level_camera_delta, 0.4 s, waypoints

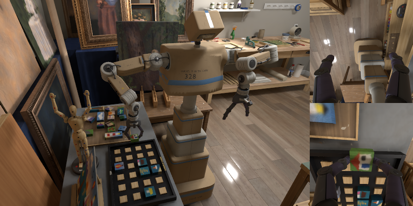R -118 837 991, 1 100 0, 97 -1 24, 46, tips 0 -31 146, 0 31 146. L 475 625 939, 0 100 0, -97 0 -25, 126, tips 0 75 146, 0 -74 147. Base. Camera 1648, 1 50 86, 100 -2 0

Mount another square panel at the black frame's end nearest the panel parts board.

R528507450501499501485t500510498i500486497 L500500500500500500500 B500500500
